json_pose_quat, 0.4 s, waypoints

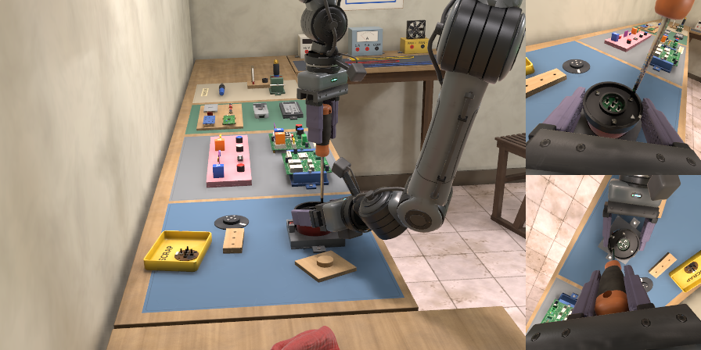R 327 6 205, 2 -1 -100, 72 70 1, 33. L 343 37 57, 43 -85 -31, -89 -45 0, 81. Base. Camera 505 1181 544, -5 -94 -33, -100 7 -4
{"right": {"position": [0.327, 0.006, 0.205], "rotation": [0.012, 0.390, 0.921, 0.000], "gripper": 0.033}, "left": {"position": [0.343, 0.037, 0.057], "rotation": [0.308, 0.691, -0.422, 0.499], "gripper": 0.081}, "base": [0.000, 0.000, 0.000]}

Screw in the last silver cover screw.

{"right": {"position": [0.327, 0.006, 0.202], "rotation": [0.012, 0.388, 0.922, -0.001], "gripper": 0.020}, "left": {"position": [0.342, 0.037, 0.057], "rotation": [0.308, 0.691, -0.423, 0.499], "gripper": 0.072}}
